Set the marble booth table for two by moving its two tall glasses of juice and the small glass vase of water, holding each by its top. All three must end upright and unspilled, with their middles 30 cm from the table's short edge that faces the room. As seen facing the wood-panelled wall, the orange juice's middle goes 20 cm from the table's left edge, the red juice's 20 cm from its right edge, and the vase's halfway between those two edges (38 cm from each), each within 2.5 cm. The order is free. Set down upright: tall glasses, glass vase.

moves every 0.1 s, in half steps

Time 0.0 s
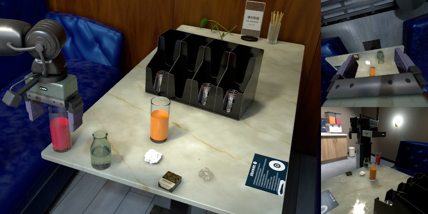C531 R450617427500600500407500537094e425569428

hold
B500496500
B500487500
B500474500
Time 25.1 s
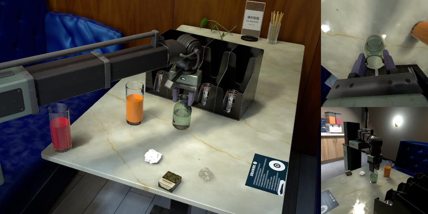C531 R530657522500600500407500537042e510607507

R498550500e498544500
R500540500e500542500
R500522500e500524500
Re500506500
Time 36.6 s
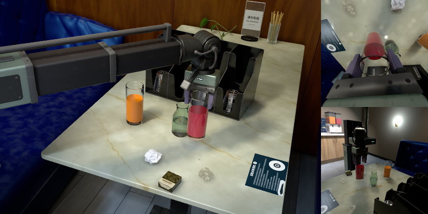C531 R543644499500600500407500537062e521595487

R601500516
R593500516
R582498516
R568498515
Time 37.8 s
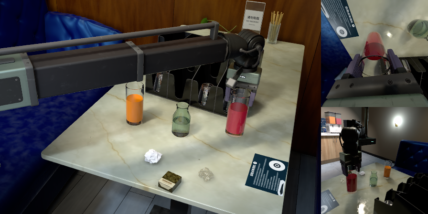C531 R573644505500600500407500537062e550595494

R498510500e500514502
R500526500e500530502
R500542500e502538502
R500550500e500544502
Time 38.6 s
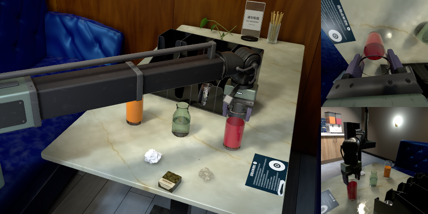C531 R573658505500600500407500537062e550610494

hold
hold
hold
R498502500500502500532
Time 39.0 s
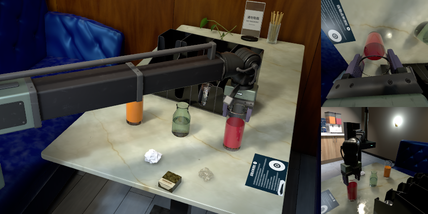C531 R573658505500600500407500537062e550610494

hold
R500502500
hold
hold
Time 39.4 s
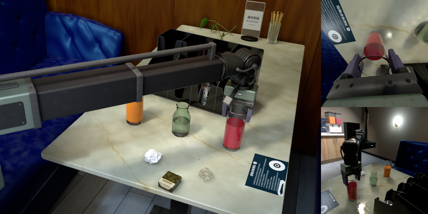C531 R573659505500600500407500538073e550610494

hold
hold
hold
hold
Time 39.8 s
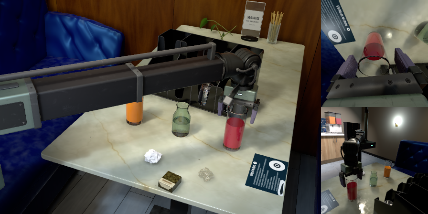C531 R573659505500600500407500538094e550610494

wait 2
R500492500e500492500
R500478500e500478500
R500464500e500464500
R500454500e500458500
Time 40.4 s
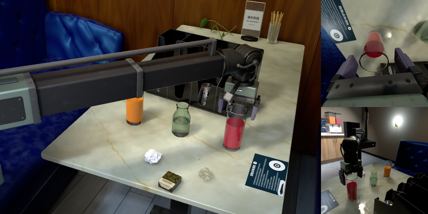C531 R573654505500600500407500538094e550606494

R500446500e500456500
R500442500e500456500
R500442500e500456500
R500444500e500456500
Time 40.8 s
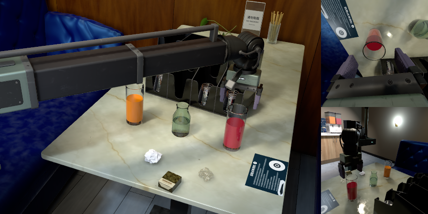C531 R573644505500600500407500538094e550596494

R500444500e500456500
R500442500e500456500
R500442500e500456500
R500444500e500456500
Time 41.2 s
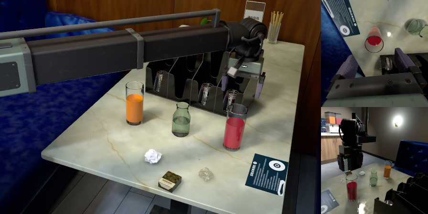C531 R573634505500600500407500538094e550586494

R500442500e500456500
R500442500e500456500
R500448500e500456500
R500460500e500460500
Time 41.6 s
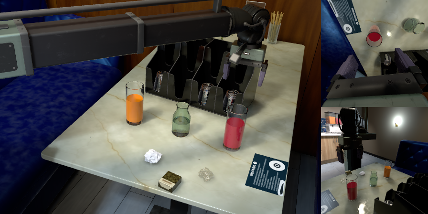C531 R573624505500600500407500538094e550576494

R500476500e500476500
hold
hold
hold
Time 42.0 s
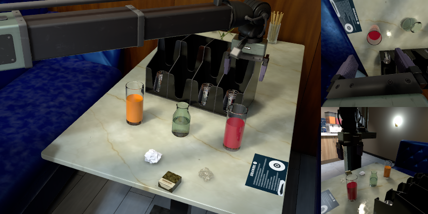C531 R573621505500600500407500538094e550572494

hold
hold
hold
hold
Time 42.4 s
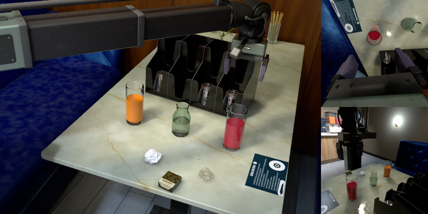C531 R573621505500600500407500538094e550573494

hold
hold
hold
hold
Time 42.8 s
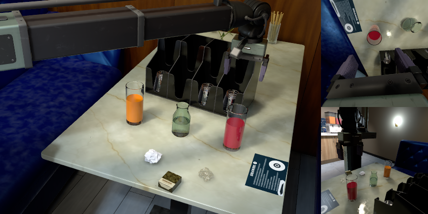C531 R573621505500600500407500538094e550573494

done
